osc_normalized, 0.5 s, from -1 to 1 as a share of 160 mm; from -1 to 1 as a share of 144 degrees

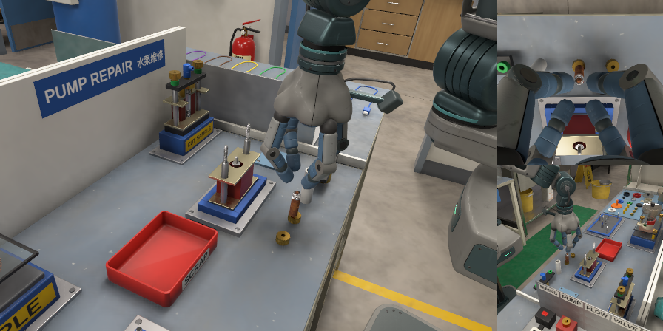R 388 255 104, 0 0 -100, 54 84 0, 26, tips 0 -22 157, 23 0 157, 0 23 157, -22 0 157. Camera 186 699 408, 47 -70 -54, -80 -60 7

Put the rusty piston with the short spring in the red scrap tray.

[0.001, 0.001, -0.072, 0.000, 0.000, 0.000, 0.67, 0.000, 0.000, 0.000, 0.000, 0.000, 0.000, 0.000, 0.000, 0.000, 0.000, 0.000, 0.000]
